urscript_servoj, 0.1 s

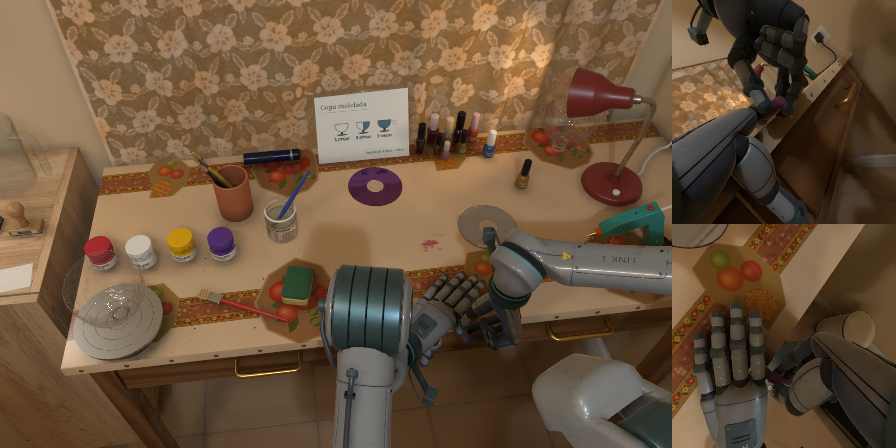R joints 140 31 54 117 109 79 -50, 406 -4 773, -4 66 -75, -2 -75 -66, 7, tips 15 37 120, 24 59 122, 7 58 124, -8 29 64, -17 31 57. L joints 148 -3 10 137 -59 74 -15, 457 3 706, 40 -43 -81, -56 58 -59, 93, tips 15 37 105, 26 -149 78, 4 -150 97, -17 -141 93, -38 -121 81. Torso joints 543. Camera -84 227 1654, 65 -1 -76, -4 -100 -2
servoj([2.4446, 0.5485, 0.9495, 2.0437, 1.9035, 1.3824, -0.8650]) # right
rq_move(237) # right
set_thumb([0.015, 0.037, 0.120]) # right
set_index([0.024, 0.059, 0.122]) # right
set_middle([0.007, 0.058, 0.124]) # right
set_ring([-0.008, 0.029, 0.064]) # right
set_little([-0.017, 0.031, 0.057]) # right
servoj([2.5768, -0.0606, 0.1724, 2.3920, -1.0331, 1.2936, -0.2647]) # left
rq_move(0) # left
set_thumb([0.015, 0.037, 0.105]) # left
set_index([0.026, -0.149, 0.078]) # left
set_middle([0.004, -0.150, 0.097]) # left
set_ring([-0.017, -0.141, 0.093]) # left
set_little([-0.038, -0.121, 0.081]) # left
set_torso([0.543])

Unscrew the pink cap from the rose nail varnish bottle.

servoj([2.4578, 0.5039, 0.9443, 2.0183, 1.8917, 1.4278, -0.8750]) # right
rq_move(255) # right
set_thumb([0.023, 0.075, 0.098]) # right
set_index([0.019, 0.033, 0.111]) # right
set_middle([0.004, 0.028, 0.104]) # right
set_ring([-0.009, 0.029, 0.063]) # right
set_little([-0.016, 0.031, 0.058]) # right
servoj([2.5328, -0.0949, 0.1881, 2.3616, -0.9917, 1.2586, -0.2752]) # left
set_thumb([0.014, 0.037, 0.105]) # left
set_index([0.026, -0.147, 0.081]) # left
set_little([-0.038, -0.120, 0.081]) # left
set_torso([0.542])
